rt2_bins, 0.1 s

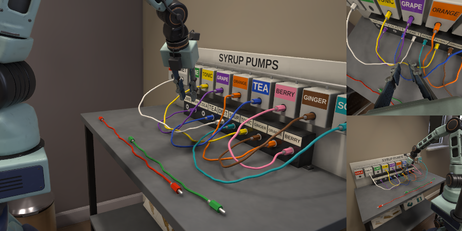R 553 89 1029, 39 30 -87, 61 -79 0, 27. Base. Camera 49 -727 1221, 47 84 -27, 88 -48 2

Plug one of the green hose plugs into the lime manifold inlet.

0 116 132 122 128 127 141 206 128 128 128
